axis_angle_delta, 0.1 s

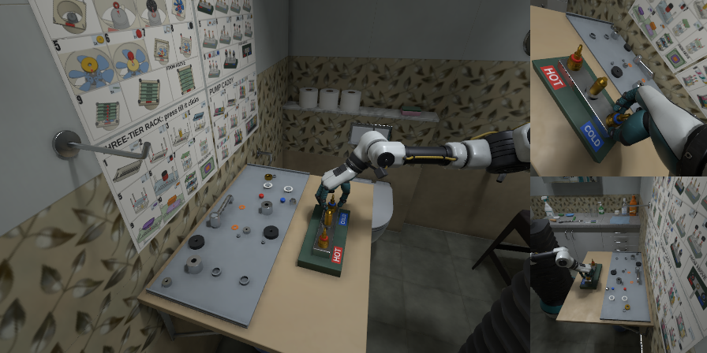R 443 -440 84, 0 -1 -100, 99 17 0, 32, tips 15 23 125, 24 71 126, 7 70 126, -10 41 66, -21 39 60. Base. Camera 582 246 638, 9 -83 -55, -100 -9 -3

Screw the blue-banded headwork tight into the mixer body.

position: 0.0 -0.1 0.0; rotation: 0.02 0.02 1.00 20.5; gripper: 3.2; thumb: 0.0 0.0 0.0; index: 0.0 0.0 0.0; middle: 0.0 0.0 0.0; ring: 0.0 0.0 -0.1; little: 0.0 0.0 0.0
base: 0.0 0.0 0.0
